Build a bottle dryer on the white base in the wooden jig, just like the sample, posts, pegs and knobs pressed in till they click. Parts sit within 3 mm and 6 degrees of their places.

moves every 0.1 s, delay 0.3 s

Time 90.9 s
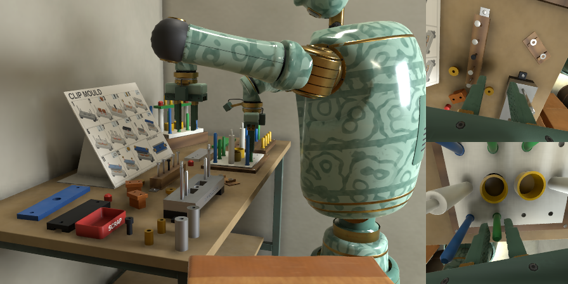C512 R532584606500600500514500599024e573528666 L480559555500600500595500469034e478497483

R501473508e505483506
R503467517e513480511
R506475532
R508488545500500499503
R508494552
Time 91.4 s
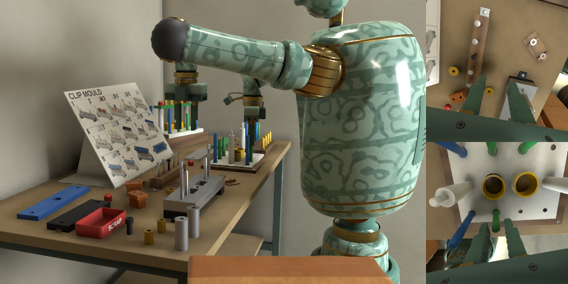C512 R532578607500600500514500599024e573524667 L480559555500600500595500469034e478497483

R508495552500500500500
R508495552
R509495552
R508495552
R508495552
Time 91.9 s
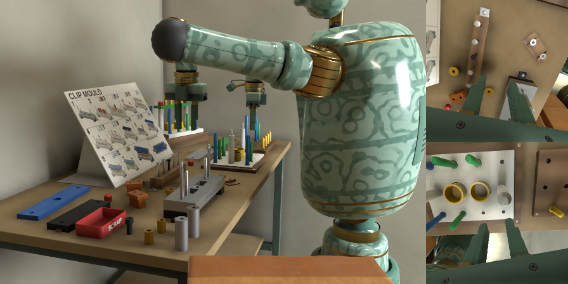C512 R536570630500600500514500599027e593519675 L480558555500600500595500469034e478498483

R508495552
R508494552
R508494551
R508495551
R508495549
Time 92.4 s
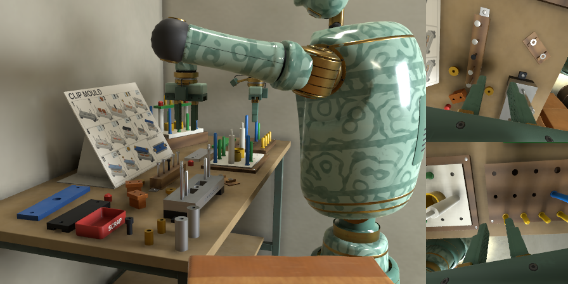C512 R540567658500600499514501599027e610518677 L480559555500600500595500469034e478498483

R507496545
R504500531
R502504517
R501504507
hold
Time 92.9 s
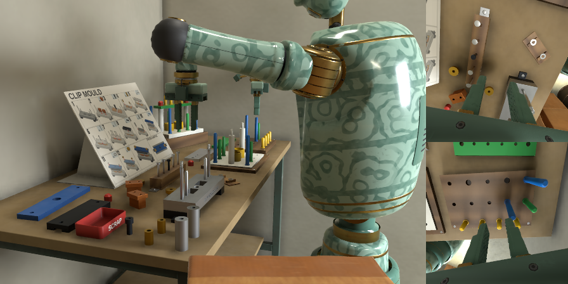C512 R544565685500600499514501599027e616517677 L480558555500600500595500469034e478498483

hold
hold
hold
R500505499
R500511499
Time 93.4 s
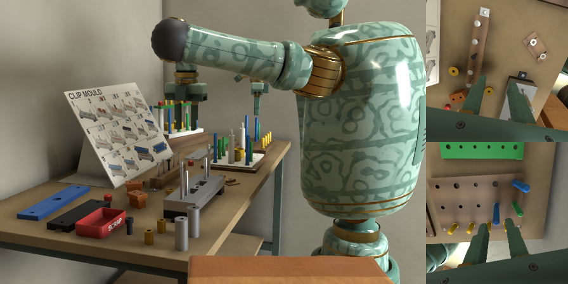C512 R545566689500600500514500599027e616518677 L480558555500600500595500469034e478498483

R500519499
R500523500
R500521500
R500514499
R500507499
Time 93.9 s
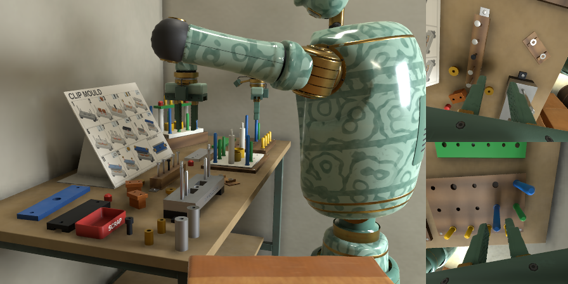C512 R545572689500600500514500599027e616519677 L480559555500600500595500469034e478498483

hold
hold
R501499500500500500473
hold
hold
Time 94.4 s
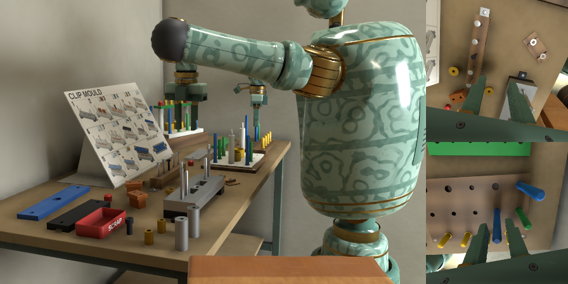C512 R545578689500600500514500599027e616522677 L480559555500600500595500469034e478498483

hold
R500498500
R500491499
R498484496
R490486482
R481491467
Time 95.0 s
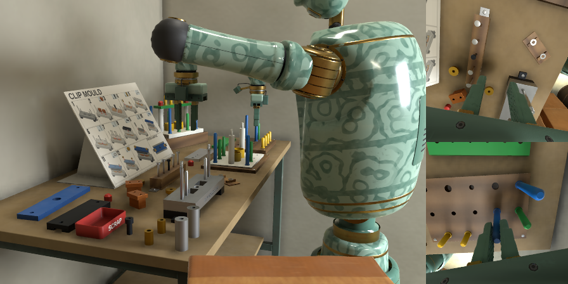C512 R545577689500600500514500599011e616522677 L480559555500600500595500469034e478498483

R475496457
R472498454
R472499453
R472499451
R472499452
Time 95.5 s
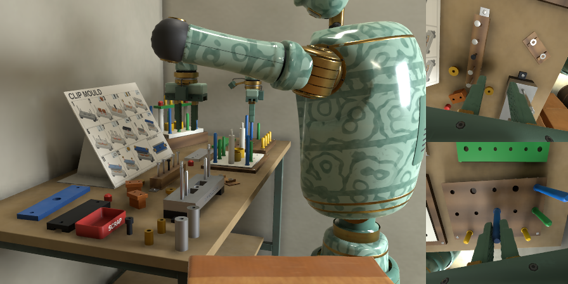C512 R537572677500600500514500599011e610521677 L480559555500600500595500469034e478498483

R472499452
R473499454
R476500459
R483502471
R490505482
